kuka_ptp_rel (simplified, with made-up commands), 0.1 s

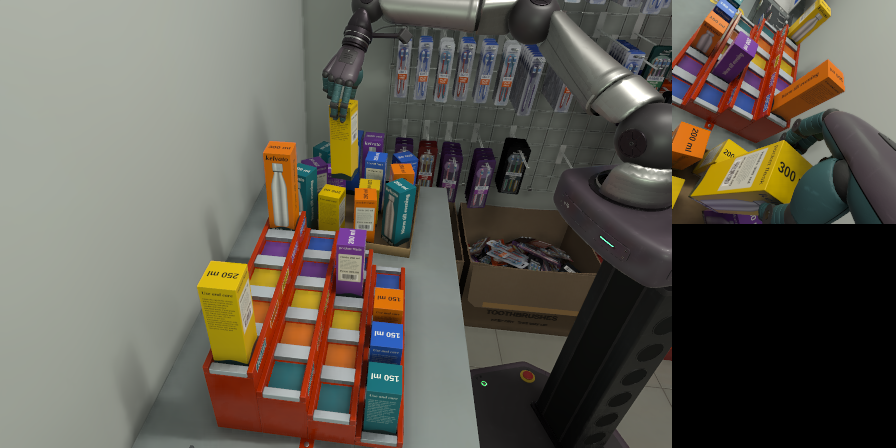R joints 76 69 75 54 -28 81 -89, 526 -378 322, 12 -7 -99, 52 85 0, 47, tips 15 13 125, 24 75 126, 6 75 125, -10 42 56, -22 41 51. Torso joints 798. Base. Camera 731 596 721, -16 -80 -59, -98 18 1

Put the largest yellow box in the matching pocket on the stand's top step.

PTP_REL {A1 1.16, A2 -1.74, A3 0.63, A4 4.04, A5 -0.12, A6 -3.84, A7 4.97}
GRIP(32.0)
